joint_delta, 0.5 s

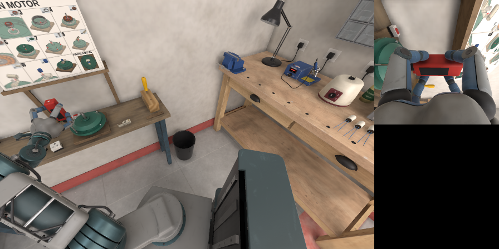R joints -39 53 45 94 59 -28 85, 679 -290 225, 44 -89 -4, -62 -34 71, 57, tips 0 -38 156, 39 0 157, 0 38 157, -40 0 157. Torso joints 510. Base. Head -78 48. Camera -44 86 701, 14 -66 -74, -98 -21 0

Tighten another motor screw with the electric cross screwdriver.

R501500512496503495507485t500528488i454499472m499453470r545498477 B500500500 E500500
